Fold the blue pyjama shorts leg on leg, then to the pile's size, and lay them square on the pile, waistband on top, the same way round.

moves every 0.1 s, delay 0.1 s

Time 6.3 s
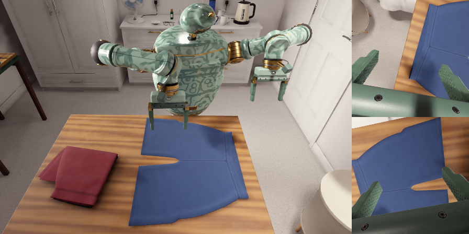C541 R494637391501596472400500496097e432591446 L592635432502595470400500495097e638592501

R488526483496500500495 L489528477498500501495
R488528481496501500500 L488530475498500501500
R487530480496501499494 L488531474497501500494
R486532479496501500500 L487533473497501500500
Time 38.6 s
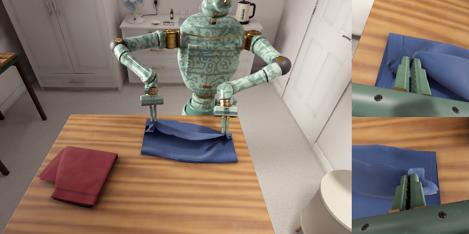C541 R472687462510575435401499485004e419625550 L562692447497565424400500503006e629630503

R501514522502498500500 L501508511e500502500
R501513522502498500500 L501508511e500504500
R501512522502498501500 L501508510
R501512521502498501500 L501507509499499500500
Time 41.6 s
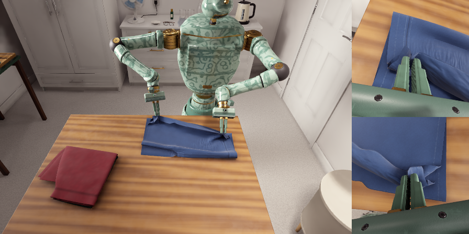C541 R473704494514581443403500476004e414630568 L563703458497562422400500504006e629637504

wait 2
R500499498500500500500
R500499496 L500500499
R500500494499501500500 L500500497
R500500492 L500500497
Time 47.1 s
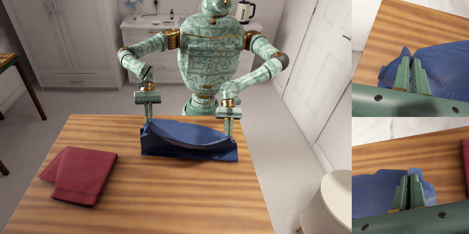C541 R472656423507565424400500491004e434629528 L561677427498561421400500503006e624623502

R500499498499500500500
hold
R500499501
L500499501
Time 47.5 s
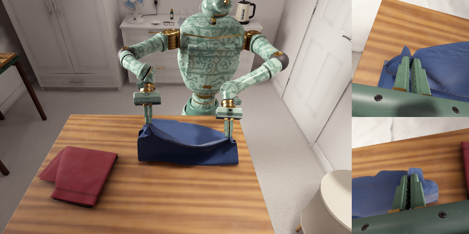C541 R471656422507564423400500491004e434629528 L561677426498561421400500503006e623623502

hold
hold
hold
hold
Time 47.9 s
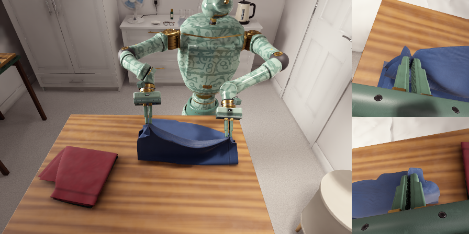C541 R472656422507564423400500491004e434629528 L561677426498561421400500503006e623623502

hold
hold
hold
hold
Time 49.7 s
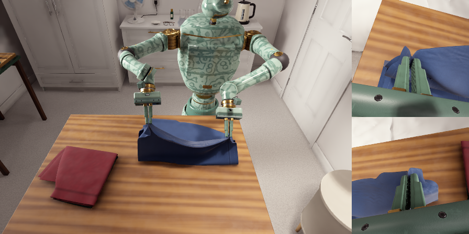C541 R471657423507564423400500491004e434629529 L562678427498561421400500503006e624623502

R499509511500499500500 L502503506
R499510512500498500500 L502503507499500500500
R500510513 L502504507499500500500
R499511513500499500500 L502505507498500500500e502500500
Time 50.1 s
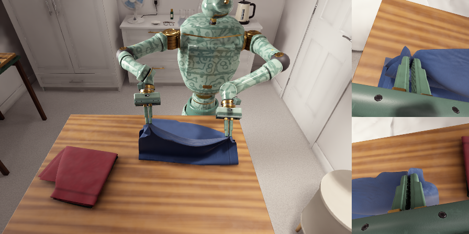C541 R471661428509564424401500489004e430632534 L562679430498560420400500503006e626624503

R500512514500498500500 L502505507
R500513516 L501505508
R500512517499498499500 L502505509499500500500
R500513517 L502506509498500500500
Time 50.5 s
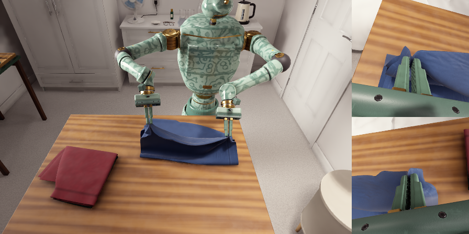C541 R471667435510564424401500486004e426634539 L563682433497559419400500503006e627625503

R500514517500498500500 L502507509
R501515518500497500500 L501507509499500500500
R501514518500497500500 L502506509498499500500
R500514519500498500500 L501506509
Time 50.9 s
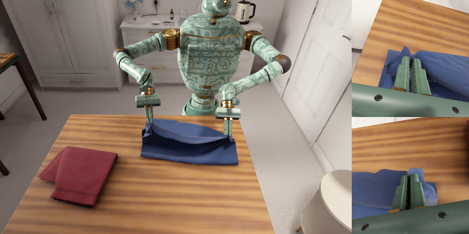C541 R471673442513563424401500483004e422636545 L563685436497557418400500503006e628627503

R501515519500498500500 L501507509499500500500
R501515519500498500500 L501507509498500500500
R500514519500498500500 L502507510
R500514519500498500500 L501507510498500500500
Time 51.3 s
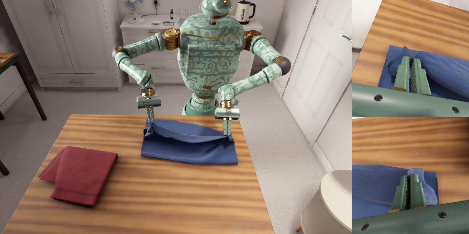C541 R471680450516563424402500480004e419638551 L563689440498555417400500503006e629630503

R501514520499497500500 L501507510
R501514520 L501507509498500500500e500504501
R501513519500498500500 L500507509e499504500
R501513519500498500500 L500507509499500500500e500506500
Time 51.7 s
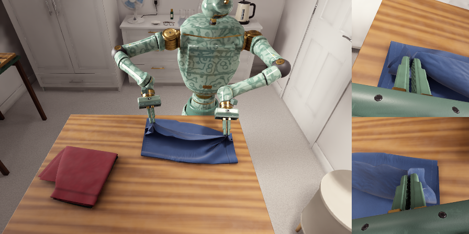C541 R471686458518562424403500477004e417638557 L564692444497553415400500503006e629633504

R501513518500498499500 L501507509499500500500e501507501
R501511518500498499500 L501506509498500501500e500506501
R501511518500498500500 L500506509
R501512517500498500500 L500507508499500500500
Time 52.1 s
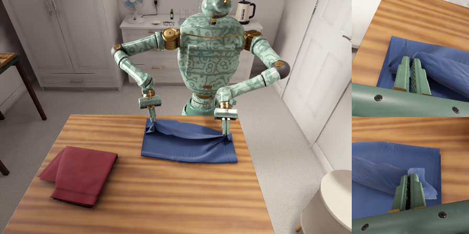C541 R471691466521562424403500474004e415638563 L564695448497551414400500503006e629635504

R501511516500498500500 L500505507
R502510516500498500500e498506513 L501505507499500500500
R501508514499498500500e500514515 L501505507499499500500
R501508513e500517517 L501504506499499500500
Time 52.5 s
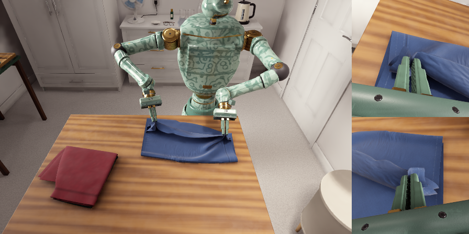C541 R472696472523562425404500471004e415639567 L564697451497550414400500504006e629637504

R501507512500499500500e501516515 L500503506499500500500
R501507511500499500500e501514515 L500503505
R500506509499499500500e501511513 L500503505499500500500
R500505508499499500500e501507510 L500503504
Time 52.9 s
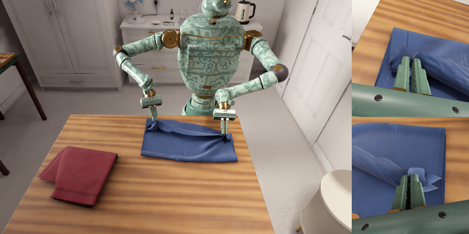C541 R472700478524562425405500469004e415647575 L564700453497549413400500503006e629640504

Re501505506
R500500502
hold
hold
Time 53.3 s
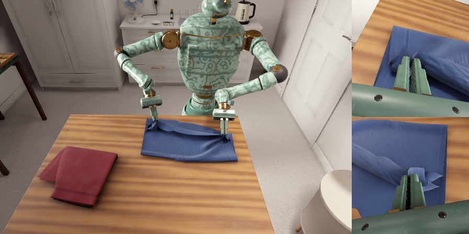C541 R472701480525561425405500469004e415648576 L564700454497549413400500503006e629640505

hold
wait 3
R501499504e500502504 L501499504
R501499508500500500526e501505509 L501499507500500500524
R501500509e501506510 L501499507
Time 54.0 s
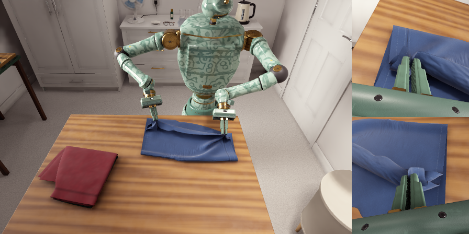C541 R472701481525561425405500469011e415649578 L564700455497549413400500503026e629641505

R500498508501500500524e500502508 L500498507500500500509
R499493511504500501500 L501493512502500500500
R499486517507500503505 L502487517505500500505
R498483521508500503500 L502484521506500499500
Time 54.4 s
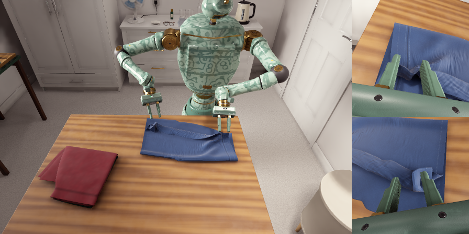C541 R471698486523566428405500469040e414644580 L564697460497552415400499503040e631640505

R498483521509501503505 L502484521506500499505e505486499
R497484520509501503500 L501484521506500499500e504486499
R497484520509501503505 L502483521506500499505e504488500
R498483521509501503500 L502483521506500500500e504488500
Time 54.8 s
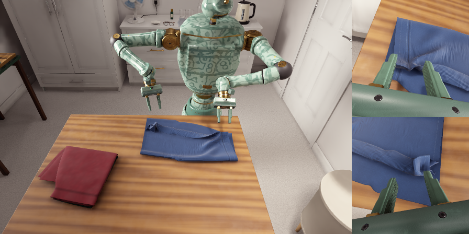C541 R470690495519575437404500470050e412624578 L564691470498559420400500503050e633634505

R498484520509501503500 L502485519506500500500
R498491512 L501491512504500500500
R499497504502500500500
hold
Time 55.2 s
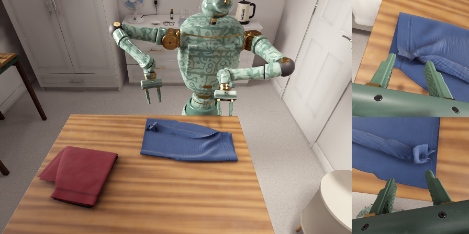C541 R469686500517581443404500471050e413612578 L565687475497564423400500503050e634631505

hold
R502500494500501500500
R502502489500502500500e496528495
R501503488500503500500e497526492
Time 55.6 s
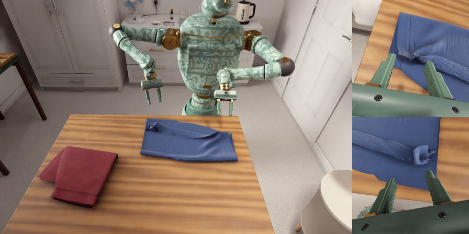C541 R470687497516581443404500473050e413618577 L565687475497564423400500503050e634631505

R500502489500504500500e499510489
R500502490500504500497e503489482
R501502486499504500500
R502503483499505500500
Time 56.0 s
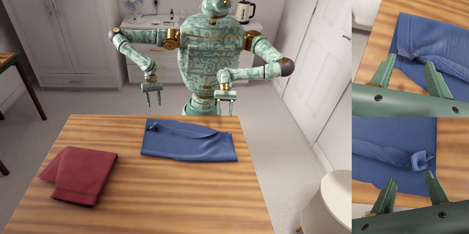C541 R470688493513581443402500478047e413619572 L565686475497564423400500503050e634631505

R501505481499506500500
R501505480499507500500
R502505481499507500500 L500499501
R502504481499507500500
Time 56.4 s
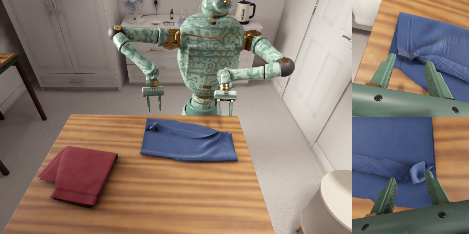C541 R471690483507580441401500488047e419610556 L565687475497564423400500503050e634631505

R501504481500507501500
R501504482501507500497
R501504483502507500500
R501504485504507500500
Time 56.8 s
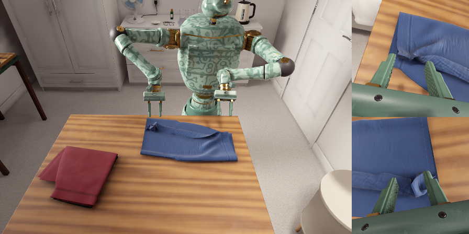C541 R471692476501581441400499498044e423608548 L565687475497564423400500503050e634631505

R501503488506507499500
R501503490508507498500
R500502492511506498500
R500502494512505498497
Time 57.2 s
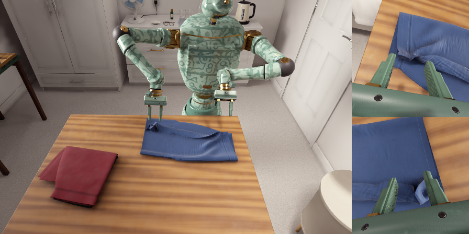C541 R472694470496588452400501509044e431604538 L565687475497564423400500503050e634631505

R501501497514505498500e512493488
R501501500516504497496
R500500502517504496500
R500500503517504496500
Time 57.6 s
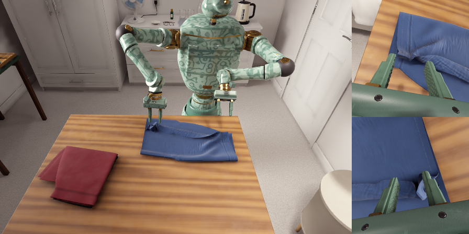C541 R472695469497596473401502517040e436602532 L565687475497564423400500503050e634631505

R501500504517504496500
R501500505518504496500
R500499506517504496500
R500499507516503497497
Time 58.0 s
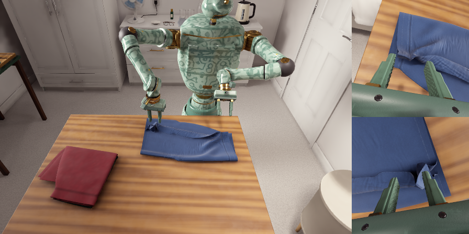C541 R472695471502600499403502523040e441603527 L565687475497564423400500503050e634631505

R500499507516503497500
R501499506515503497500
R501499506513503497500
R500499507511503497500
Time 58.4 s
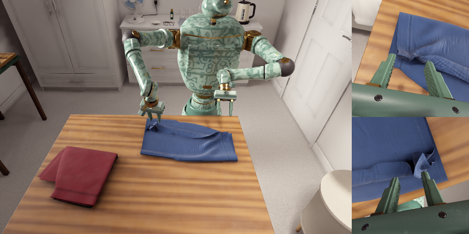C541 R472694474507598519404501527037e444605523 L565687475497564423400500503050e634631505

R499499506510502498500
R499500505509502499500
R500500503505501499500
hold
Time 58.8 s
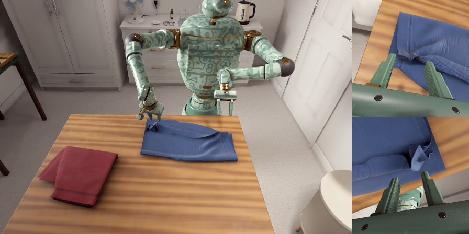C541 R472694476510594532405500531037e448608520 L565687475497564423400500503050e634631505

hold
hold
R499499499500503502500
R498499498500506503500
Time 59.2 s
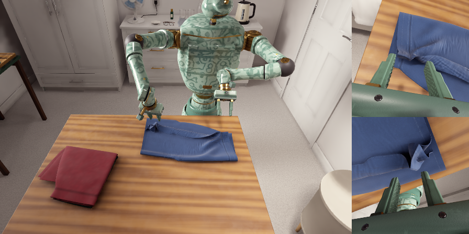C541 R472694476510594532405499532037e448608520 L565687475497564423400500503050e634631505

R497498497499508504500
R496498496499510505500
R495499495499512506500
R495500495499513506500
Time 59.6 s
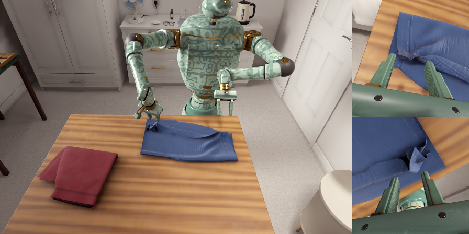C541 R470694474508595530411493546037e449607519 L565687475497564423400500503050e634631505

R495501495499514507500e500503499
R495502495499514507503e499505499
R495505497499514507500e499504500
R496508498499513507500
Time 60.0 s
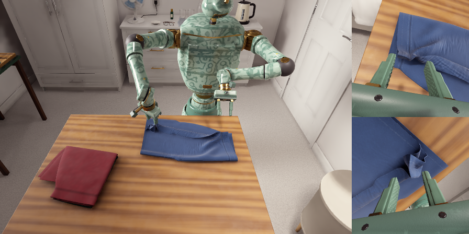C541 R468696472504596527424485563040e449609519 L565687475497564423400500503050e634631505

R497510499499512506500
R498513500499511505500
R498517502500509503500
R499519503500506502500
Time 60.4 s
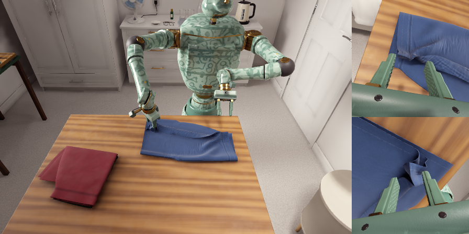C541 R467701472501597526437481575040e450611518 L565687475497564423400500503050e634631505

R499519504500504501500
R500518504500504501500
R500516504500503501500
R500513503499502501500
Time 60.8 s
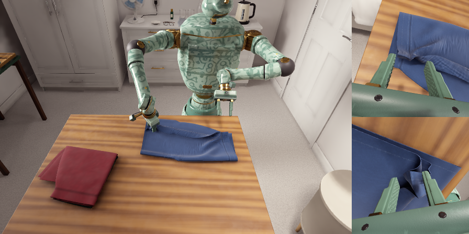C541 R467709473501596526442479579040e450616517 L565687475497564423400500503050e634631505

R500507502
R500502502
hold
hold
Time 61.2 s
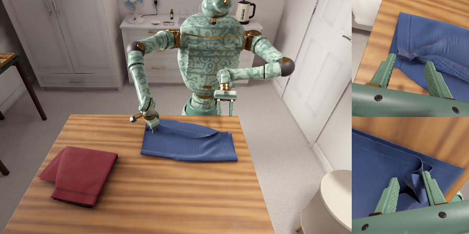C541 R466712474501597525442480579040e449616517 L565687475497564423400500503050e634631505

R500499500500500500495
hold
hold
R500499500500500500493
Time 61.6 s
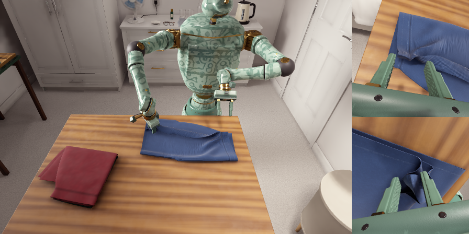C541 R466711474501597526443480579035e450616517 L565687475497564423400500503050e634631505

hold
hold
R501500501500500500492
hold
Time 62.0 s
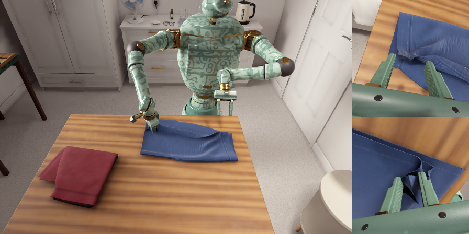C541 R466711474501597526443480579020e450616517 L565687475497564423400500503050e634631505

hold
hold
R500499500500500500493
hold
hold
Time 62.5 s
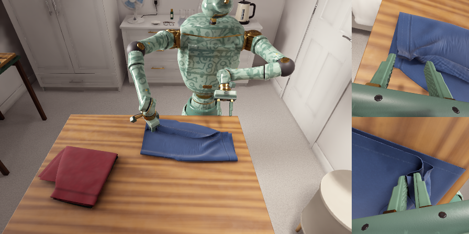C541 R467711474501597526442480579013e450616517 L565687475497564423400500503050e634631505

hold
R500500501500500500495
hold
hold
